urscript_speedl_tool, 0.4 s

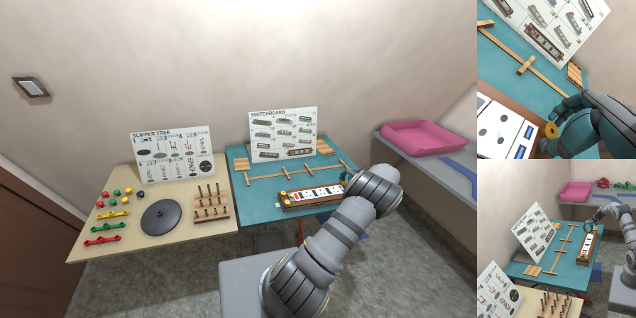R 522 630 485, 0 100 -1, 9 1 100, 27, tips 12 19 105, 20 59 106, 6 59 106. Base. Head -10 44. Camera 695, 0 69 72, 100 0 0

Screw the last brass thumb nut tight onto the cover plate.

speedl(in_tool([-0.001, -0.003, 0.000, -0.01, 0.00, -0.87]), a=5)
rq_move(203)
set_thumb([0.002, 0.013, 0.000])
set_index([0.000, -0.015, 0.000])
set_middle([0.000, -0.015, 0.000])
set_base([0.000, 0.000, 0.000])
set_head([0.00, 0.00])
